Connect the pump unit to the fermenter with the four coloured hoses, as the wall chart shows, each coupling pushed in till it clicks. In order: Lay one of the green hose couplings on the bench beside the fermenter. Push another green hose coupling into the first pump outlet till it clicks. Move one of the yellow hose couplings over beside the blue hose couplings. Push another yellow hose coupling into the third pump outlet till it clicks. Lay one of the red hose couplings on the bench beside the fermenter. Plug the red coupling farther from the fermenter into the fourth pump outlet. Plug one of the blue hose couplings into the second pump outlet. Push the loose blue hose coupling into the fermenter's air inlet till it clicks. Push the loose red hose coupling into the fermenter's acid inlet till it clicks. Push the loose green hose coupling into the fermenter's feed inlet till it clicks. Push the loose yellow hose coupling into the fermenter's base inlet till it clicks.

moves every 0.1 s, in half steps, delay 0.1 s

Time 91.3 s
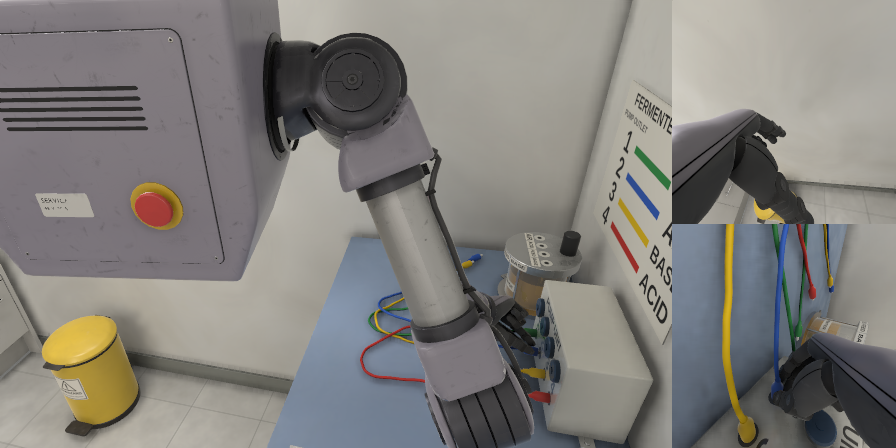C529 R586661408577554467519530593006t514537623i522561626m505556625r488543556l472540551e533598328 L401603508504600507530506405096t515512623i526395624m505394625r484394622l460398603e415600414

R498502499498498493500t501500500m500501500
R496504499497498490500t501499500i500501500
R490508500496498485500m500502500
R484510501496496482500t500497500i500502500m500504500
R477512501495496479500t500496500i500504500m500504500
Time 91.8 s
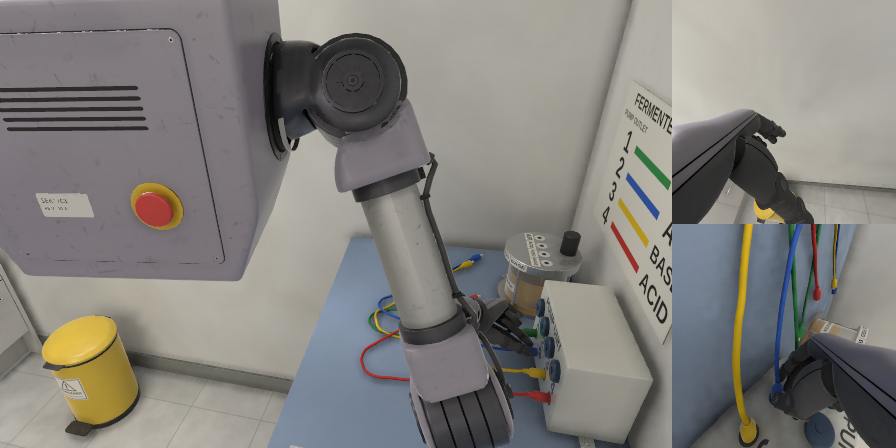C529 R585662408583545466521531593011t515535624i522564626m505558625r488543556l472540551e529600329 L401603508504600507530506405096t515512623i526395624m505394625r484394622l460398603e415600414

R480512500496498482500t500500501i500496499m500498500r500497511l501498509
R487510501497498488500t500503500i499493499m500496500
R494504501498498493500t500504500m500495500
Rt500505500i500495500m500501500
R500502497500500497500i500496500
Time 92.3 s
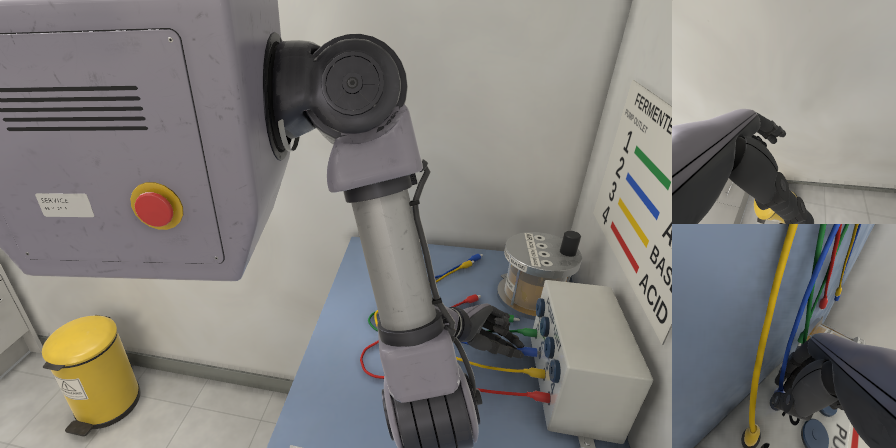C529 R581664408588534467522531592007t515536624i522559625m505558625r489540566l473538559e521604331 L401603508504600507530506405096t515512623i526395624m505394625r484394622l460398603e415600414

R501502498501498496500t500504500i500495500
R500500500499498494500t500504500i500498500
R500500500t500505500i500501500
R500500500500498497500t501508497i500495498m500495498r500500499l500500499
R504496501t502514494i499490497m500492497r500500497l500500497
